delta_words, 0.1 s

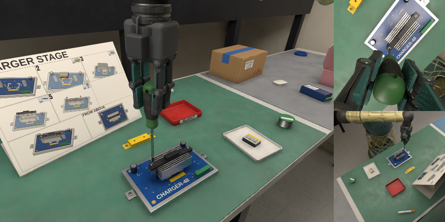R -25 194 374, -1 100 0, 85 0 -52, 31. Base. Camera 440, 1 51 86, 100 -3 0

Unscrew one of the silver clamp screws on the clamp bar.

R right 1 up 1 near 1 cw 28 close 31 B500500500
